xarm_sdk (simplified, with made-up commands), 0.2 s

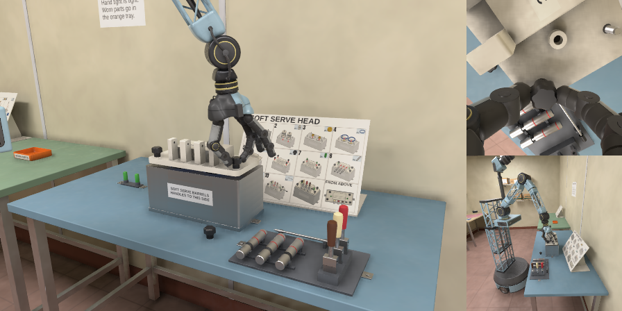R 699 -139 206, 11 -3 -99, 95 -30 11, 22, tips 0 -24 175, 30 95 176, 0 21 177, -30 95 176. Base. Camera 6 -876 486, 66 71 -26, 73 -69 -3
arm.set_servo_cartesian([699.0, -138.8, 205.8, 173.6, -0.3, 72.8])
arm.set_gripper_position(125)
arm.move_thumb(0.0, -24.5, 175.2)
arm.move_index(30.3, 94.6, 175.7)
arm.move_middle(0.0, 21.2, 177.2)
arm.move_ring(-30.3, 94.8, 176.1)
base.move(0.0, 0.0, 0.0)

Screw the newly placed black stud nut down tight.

arm.set_servo_cartesian([699.1, -138.7, 207.2, 173.5, 0.0, 55.7])
arm.set_gripper_position(41)
arm.move_thumb(0.0, -0.4, 165.0)
arm.move_index(30.3, 95.0, 175.8)
arm.move_middle(0.0, -14.1, 159.8)
arm.move_ring(-30.3, 94.1, 176.3)
base.move(-0.1, 0.0, 0.0)
